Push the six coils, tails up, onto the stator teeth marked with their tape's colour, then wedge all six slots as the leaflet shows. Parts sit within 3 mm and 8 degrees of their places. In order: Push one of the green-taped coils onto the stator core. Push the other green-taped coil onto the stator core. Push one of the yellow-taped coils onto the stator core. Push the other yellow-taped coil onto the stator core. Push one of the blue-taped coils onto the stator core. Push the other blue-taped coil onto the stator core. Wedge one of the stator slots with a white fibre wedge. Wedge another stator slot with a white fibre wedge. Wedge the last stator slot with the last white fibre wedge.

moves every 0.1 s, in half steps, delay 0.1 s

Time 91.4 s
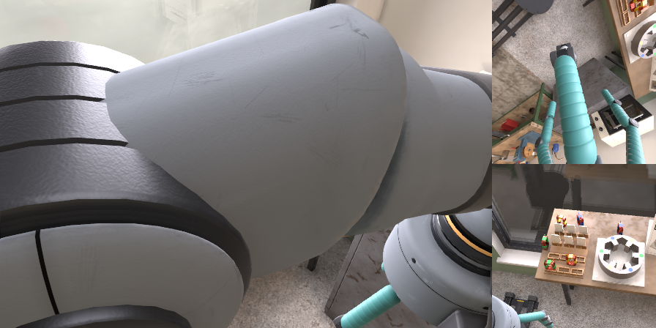C542 R544599292505599510424497565128e485521266

hold
B500504503
B500514512
B500528523
B500541534
B502552542
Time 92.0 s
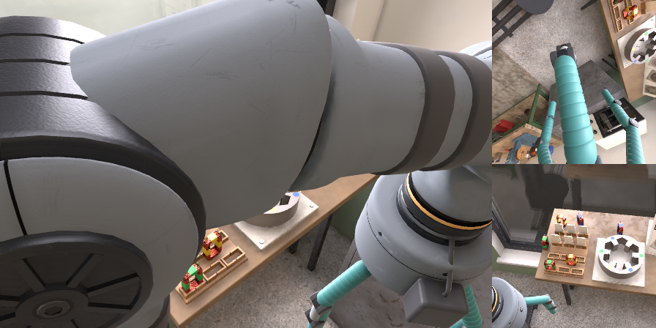C542 R536599301504599510421497562128e480521271

B504559548
B505561550
B508559550
B510554546
B509546539
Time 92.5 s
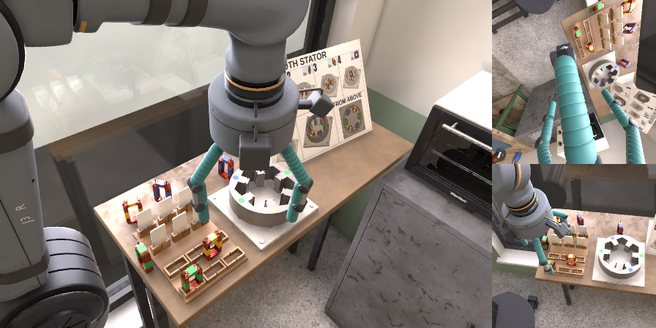C542 R500599343503599510411498546128e451521301

B508535530
B506522519
hold
hold
hold
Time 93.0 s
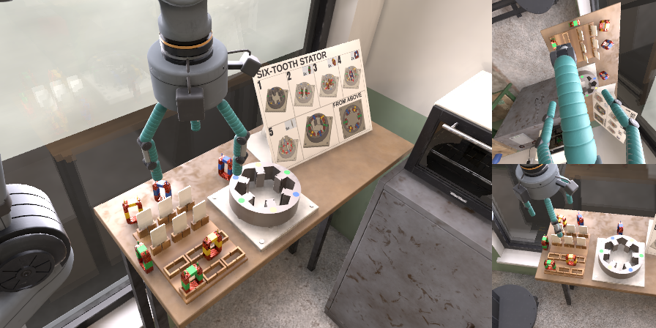C542 R483599359502599510408498539128e435521317

hold
hold
hold
hold
hold
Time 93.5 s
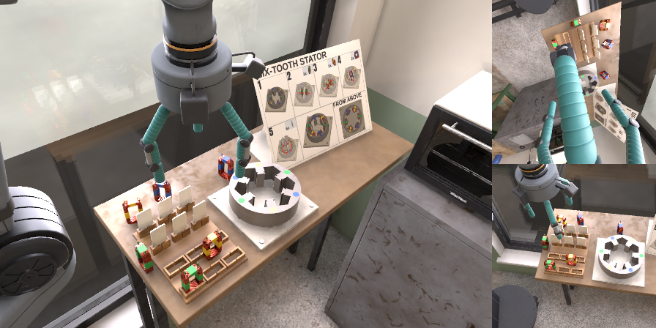C542 R484599359502599511408498539128e435521316

hold
hold
R496500501500498500460
R494500499500494500460
R483500498498484499460
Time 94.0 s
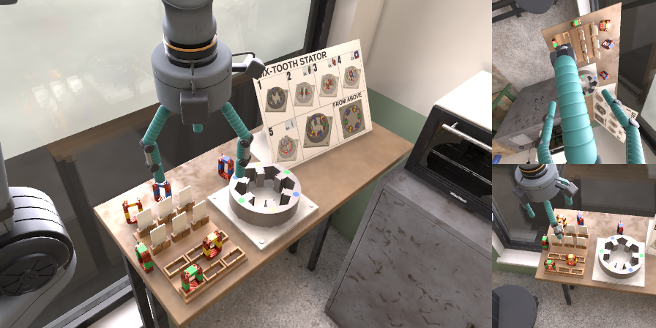C542 R484599359502599511408497538127e435521316

R473500498497474497460
R465500500495468497460
R463500498496464499460
R463502498496464499460
R465508498496464499460
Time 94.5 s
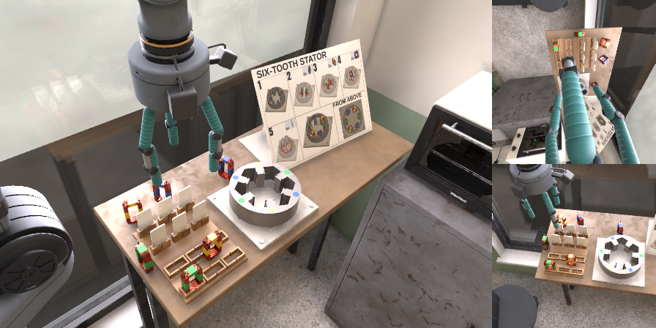C542 R476599358501600508401500512086e431521314

R463524498496464499462
R463546498496464499500
R461572499496462499500
R463590498498462499500
R463600498498464499500
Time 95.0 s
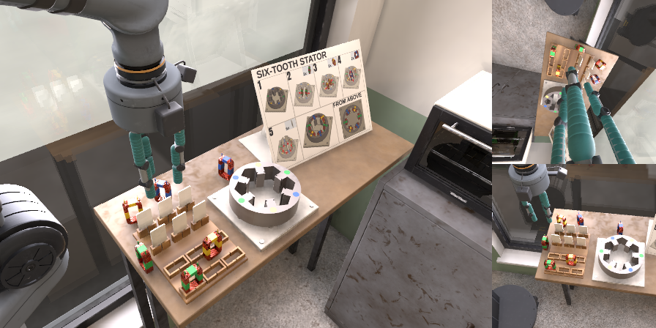C542 R465611358501600504403502477044e427521313

R463604498498464499500
R463606498496464501500
R463602498498464500500
R467586499498468500500
R471568499500472500500e503512557
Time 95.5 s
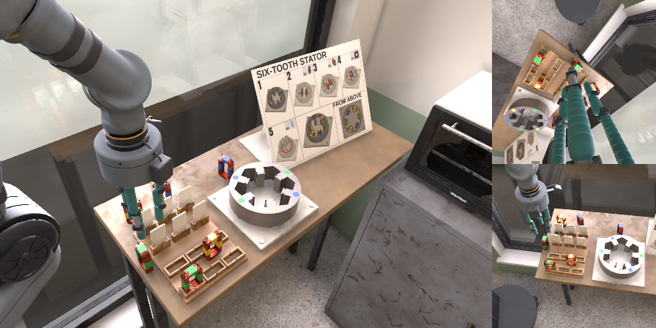C542 R455639358500600501416500446044e431522323

R479544499500480500500e490510544
R487522499500490498500
R496508499500496498500
hold
R502500500
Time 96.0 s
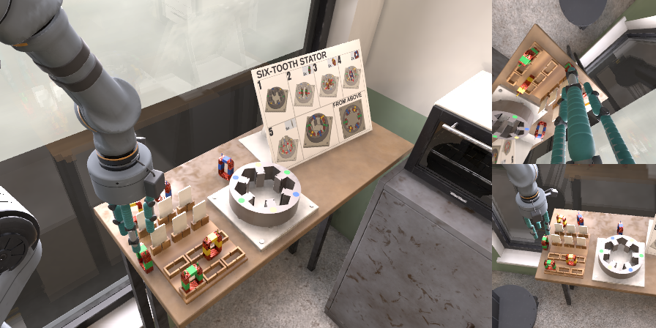C542 R451647357500600500423500436044e432524333

hold
hold
R500502502502500500500
R499506502
R498516500e495506515
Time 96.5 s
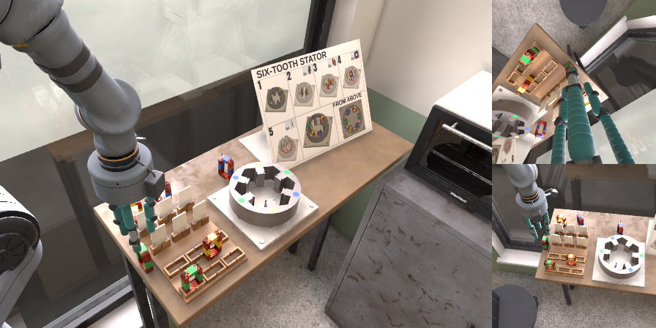C542 R452648358500600501423500436044e432524333

R499526502
R496534501
R500540500501500498500
R502538500e512522526
R500530500e507522521
